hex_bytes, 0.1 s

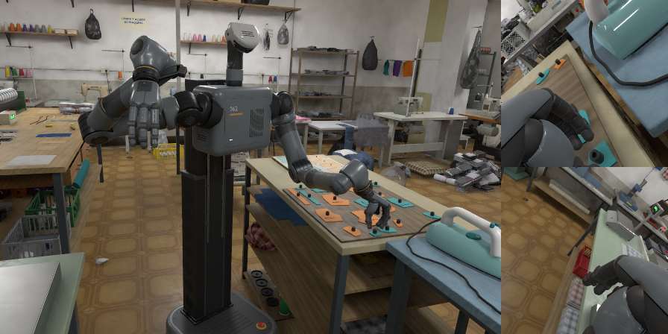R -231 185 870, 0 100 0, 13 0 -99, 96, tips 17 -13 122, 29 106 123, 6 107 125, -18 107 121. L 463 537 1185, -1 100 0, -95 -1 -32, 28, tips 17 -25 123, 25 -69 125, 6 -69 124, -13 -40 67. Base. Camera 583, 1 28 96, 100 -4 0

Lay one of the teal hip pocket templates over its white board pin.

80080080080080080000080080080080080080080080080080080080080A7FE821800800800B848017F48007FC81C800800814800800800800800800800
